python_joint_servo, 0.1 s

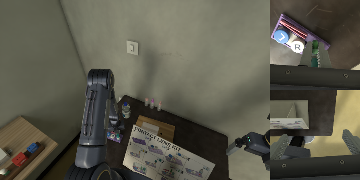R joints -26 -3 -23 113 -22 73 9, 337 -277 1120, 0 0 -100, 0 -100 0, 110. L joints 10 56 -21 110 -6 9 20, 384 322 751, 0 0 -100, 57 -82 0, 11. Torso joints 572. Base. Camera 48 33 1590, 66 29 -69, 40 -91 0
right.servo_j([-0.447, -0.060, -0.410, 1.964, -0.393, 1.271, 0.163])
right.gripper.move(0.110)
left.servo_j([0.168, 0.981, -0.375, 1.913, -0.108, 0.153, 0.347])
left.gripper.move(0.011)
torso.move(0.572)
base.move(0.000, 0.000, 0.000)

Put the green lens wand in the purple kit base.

left.servo_j([0.166, 0.982, -0.377, 1.917, -0.107, 0.145, 0.348])
left.gripper.move(0.051)
